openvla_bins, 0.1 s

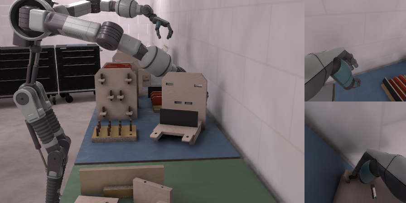R 244 50 1629, -8 88 -46, 93 -9 -35, 0, tips 2 58 148, 25 63 154, 9 57 80. L 87 -488 2333, 4 97 -22, -100 3 -4, 42, tips 21 -27 153, 34 -89 154, 9 -89 154. Base. Camera 565, -1 -96 -26

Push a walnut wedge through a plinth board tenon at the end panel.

128 128 128 128 128 128 0 128 128 128 128 128 128 128 128 128 128 128 128 128 128 128 90 128 128 128 128 128 128 128 128 128 128 128 128
